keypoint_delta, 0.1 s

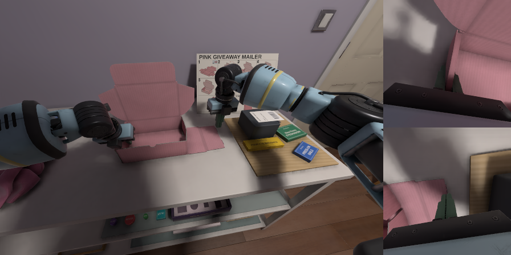R 119 352 442, -3 100 0, 97 2 25, 0. L -259 372 355, -7 88 47, 99 -1 17, 9. Base. Head -9 40. Camera 394, 0 64 77, 100 0 0

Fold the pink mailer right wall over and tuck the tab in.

R512525514503500499512499502 L498517501498500499507500501 B500500500 E501500
